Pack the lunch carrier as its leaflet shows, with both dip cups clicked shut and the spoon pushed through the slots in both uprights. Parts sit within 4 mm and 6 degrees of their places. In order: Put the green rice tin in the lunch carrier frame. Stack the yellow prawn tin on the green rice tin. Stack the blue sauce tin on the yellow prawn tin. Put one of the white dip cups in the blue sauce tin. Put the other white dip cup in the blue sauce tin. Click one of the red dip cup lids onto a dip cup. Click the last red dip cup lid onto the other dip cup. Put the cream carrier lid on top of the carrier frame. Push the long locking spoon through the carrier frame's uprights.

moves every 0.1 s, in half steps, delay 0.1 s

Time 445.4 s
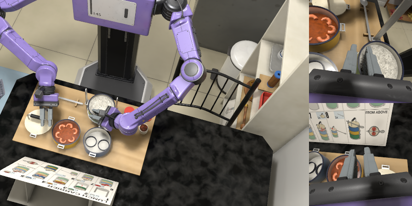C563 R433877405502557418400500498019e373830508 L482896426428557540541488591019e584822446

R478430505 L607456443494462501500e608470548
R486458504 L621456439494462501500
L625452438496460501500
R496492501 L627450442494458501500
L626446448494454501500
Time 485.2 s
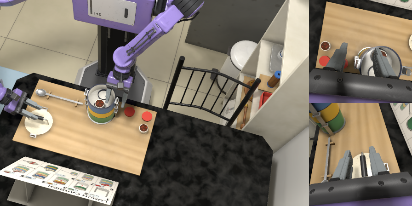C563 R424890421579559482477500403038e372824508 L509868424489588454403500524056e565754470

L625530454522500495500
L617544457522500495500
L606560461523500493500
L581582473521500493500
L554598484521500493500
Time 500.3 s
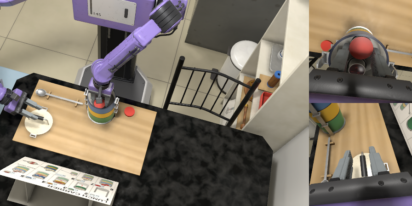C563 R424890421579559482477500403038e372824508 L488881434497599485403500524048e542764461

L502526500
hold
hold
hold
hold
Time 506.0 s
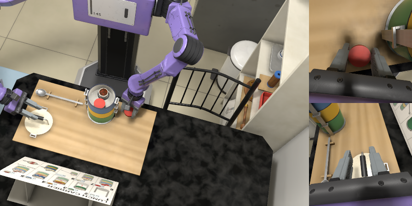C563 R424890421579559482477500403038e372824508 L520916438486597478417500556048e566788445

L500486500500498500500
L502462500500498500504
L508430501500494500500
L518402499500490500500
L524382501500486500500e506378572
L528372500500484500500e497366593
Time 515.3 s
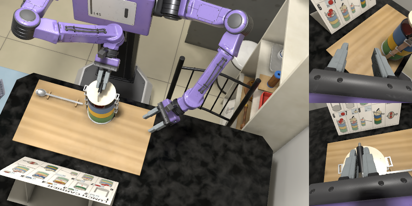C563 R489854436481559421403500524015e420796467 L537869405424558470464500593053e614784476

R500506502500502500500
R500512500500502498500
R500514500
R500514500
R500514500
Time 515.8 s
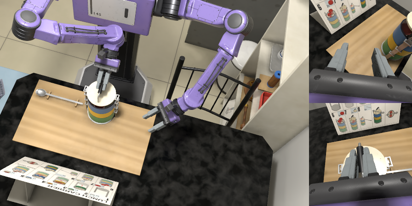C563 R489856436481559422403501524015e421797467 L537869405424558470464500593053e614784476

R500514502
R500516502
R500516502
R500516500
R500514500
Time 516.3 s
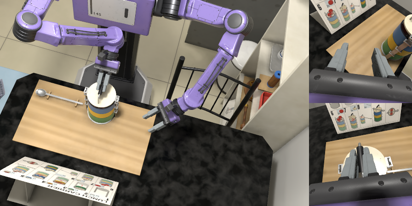C563 R489860436481559422403501524015e421799466 L537869405424558470464500593053e614784476

R498514500
R498514500
R498512500
R500508500
hold
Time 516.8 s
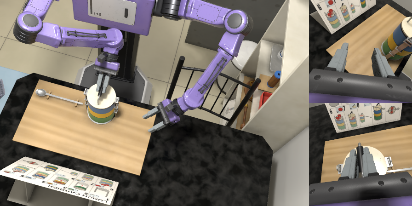C563 R489862436481559421403501524015e422800466 L537869405424558470464500593053e614784476

hold
R500502500500500500517
hold
hold
hold
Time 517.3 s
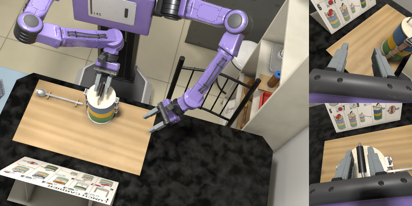C563 R489863436481559422403501524032e422801466 L537869405424558470464500593053e614784476

R500498502
R500478502
R500454500500496500500
R502430500500484500500
R504420499500472500500
R498424502502460502500
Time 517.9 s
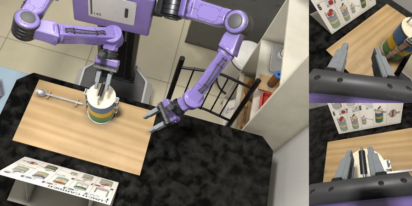C563 R489854436486559421402501518032e417797468 L538869405424557470464500593053e614784476

R486438504502454502500
R464472501502452502500
R443512498500452500500
R425548486500454500500
R416570473500456500524
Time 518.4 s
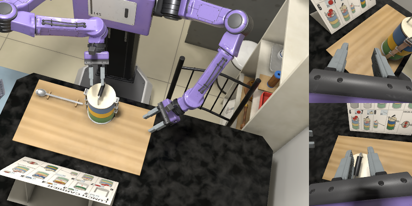C563 R482850436511560421401500486032e393803479 L538869405424557470464500593053e614784476

R406578475502458502500
R397578482502460502500
R391574501502462500500
R387566518500464500500
R388562540500464500500
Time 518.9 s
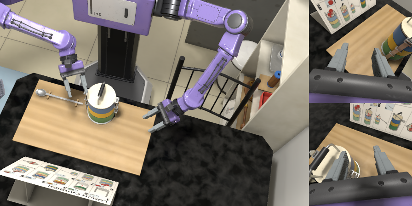C563 R462865433531562428409499460056e371813508 L537869405424557470464500593053e614784476

R391556558500462500500
R407548572502462500500
R422538580500462500500
R438534575500460500500
R444540562500460500500
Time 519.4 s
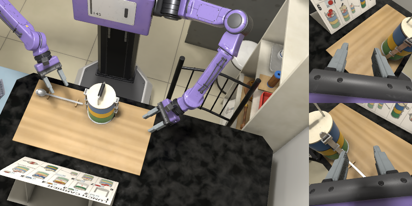C563 R443875446548563439422499437056e365815541 L537869405424557470464500593053e614784476

R444548546500458500500
R442558534502456500500
R439564527502452500500
R439566523500450498500
R440568520500450498500
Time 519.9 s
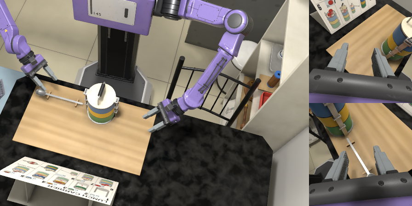C563 R431887454564564458445500417056e366816547 L537869405424558470464500593053e614784476

R444570520500450498500
R450572517500454500500
R467568513500460500500
R483558508498470502500
R495540505500480502500
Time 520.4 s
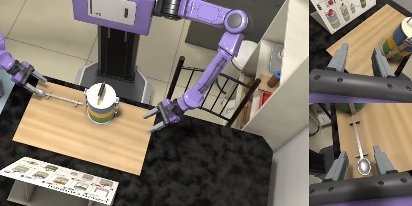C563 R422901457574564478471500404056e365816535 L537869405424558470464500593053e614784476

hold
R500508502500496500500
hold
hold
hold
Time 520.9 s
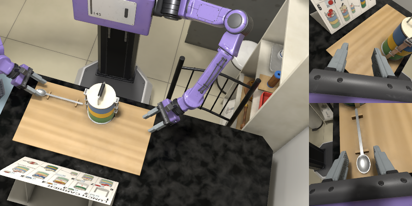C563 R422904458575564482476500403056e365816532 L537869405424558470464500593053e614784476

R500516500e501510496
R500532500
R500546500
R500548498
R500542498
R500532500
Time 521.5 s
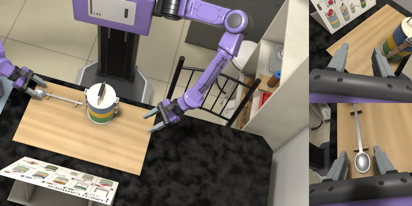C563 R422910457575564482476500403056e366819528 L537869405424558470464500593053e614784476

R500520500
hold
hold
hold
hold
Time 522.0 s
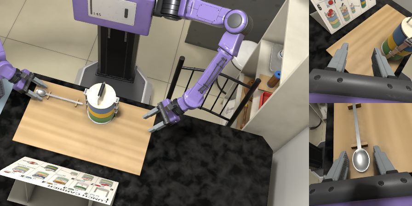C563 R422914457575564481476500403056e366820526 L537869405424558470464500593053e614784476

R500500500500500502460
R500498500500500502460
R500498502500500500460
R500500502500500500490
R500500502500500500490
R500500500500500500490
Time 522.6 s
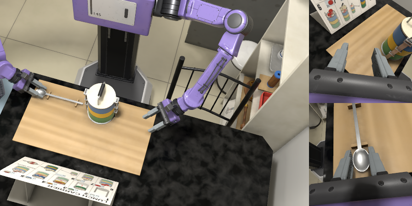C563 R422914457574565482476500403035e366820526 L537869405424558470464500593053e614784476

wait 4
R500476500
R500448500
R502414498
R503392495
R507378493
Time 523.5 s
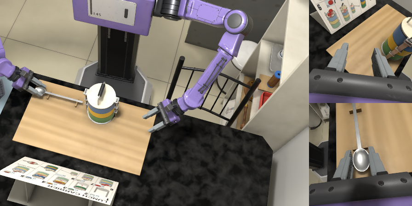C563 R422905457574565481476500403035e365817533 L537869405424558470464500593053e614784476

R507372493
R507376491
R505384493
R505406495
R503430495
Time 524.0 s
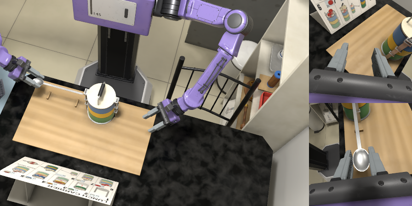C563 R423881456574565481476500403035e365815543 L537869405424558470464500593053e614784476

R502458498
R502480498
hold
hold
hold
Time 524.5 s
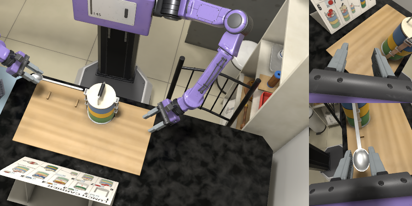C563 R424874455574565482476500403035e365815544 L537869405424558470464500593053e614784476

hold
hold
hold
R500500498
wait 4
R504500499
R510500499
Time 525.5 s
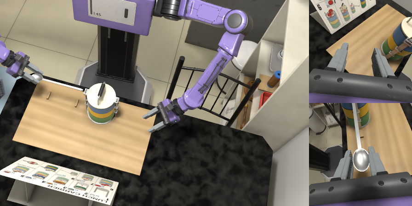C563 R424874455574565482476500403035e365815544 L537869405424558470464500593053e614784476

R514500498
R516500498
R516500498
R516500498
R516500498
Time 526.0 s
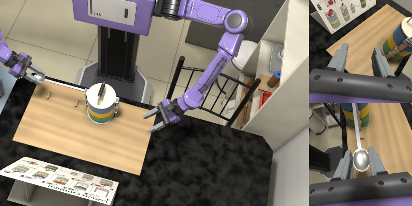C563 R426874454574565482476500403035e365814542 L537869405424558470464500593053e614784476

R514498498
R510498499
hold
hold
hold
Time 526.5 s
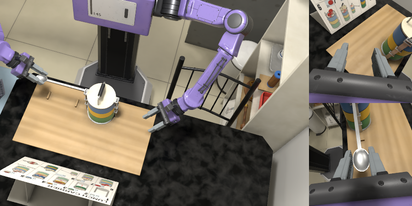C563 R428874454574565482476500403035e365814541 L537869405424558470464500593053e614784476

R520500495
R541500488
R564500483
R576500481
R582500480
R584500480
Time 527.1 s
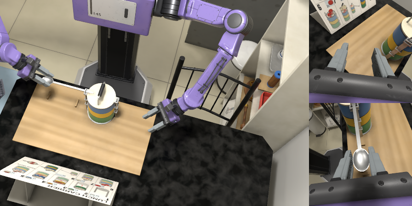C563 R438874451574565482476500403035e365813533 L537869405424558470464500593053e614784476

R584500480
R582498480
R570498482
R557498486
R535500491
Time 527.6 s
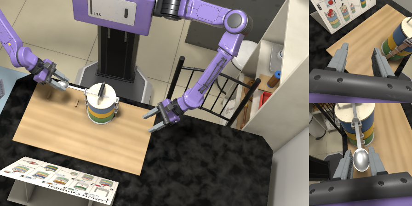C563 R454874447574565482476500403035e367810521 L537869405424558470464500593053e614784476

hold
hold
hold
hold
R504498499
R508498499
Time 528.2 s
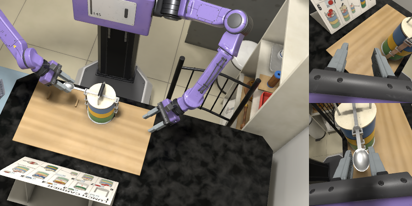C563 R457874447574565482476500403035e367810519 L537869405424558470464500593053e614784476

R512498498
R514500498
R516500498e501508490
R516500496e503506490
R516500496
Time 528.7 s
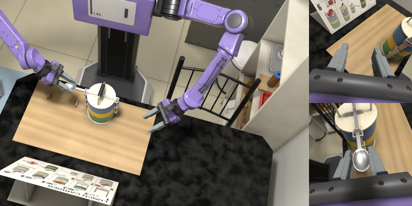C563 R460874446574565482476500403035e368811516 L537869405424558470464500593053e614784476

R516500496
R516498496
R516498496
R516498496500502500500
R516498496
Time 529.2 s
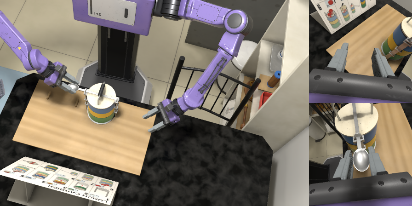C563 R463874445574565482476500403035e369810514 L537869405424558470464500593053e614784476

R516500498
R516500498
R514500498
R512500496
hold
